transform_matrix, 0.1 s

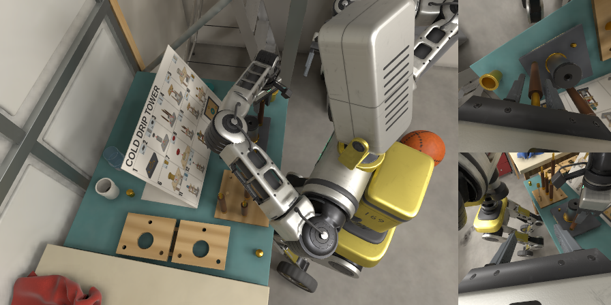R 230 -263 259, -14 78 -61, 99 16 -1, 76. L 367 -147 144, 1 0 -100, 34 94 0, 39. Base. Camera 112 405 971, 28 -36 -89, -85 -53 -5
right matrix: -0.094 0.986 -0.136 0.230 0.603 0.165 0.780 -0.263 0.792 -0.009 -0.611 0.259; gripper: 0.076
left matrix: -0.942 0.336 0.006 0.367 0.336 0.942 0.001 -0.147 -0.005 0.003 -1.000 0.144; gripper: 0.039
base: 0.000 0.000 0.000

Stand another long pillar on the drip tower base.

left matrix: -0.942 0.336 0.005 0.367 0.336 0.942 0.002 -0.147 -0.004 0.004 -1.000 0.144; gripper: 0.049
